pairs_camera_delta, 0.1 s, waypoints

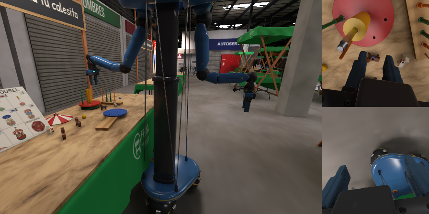R 617 11 1078, -1 96 28, -38 26 -89, 94. L -599 -209 1324, -1 96 28, 67 -20 71, 30. Base. Camera 1168, 1 -96 -28

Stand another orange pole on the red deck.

R: position x=+0 y=+0 z=+0 | L: position x=+0 y=-13 z=+56 rotation rx=+0.2 ry=+4.4 rz=+0.9 | base forward=+0 left=+0 turn_left=+0.0
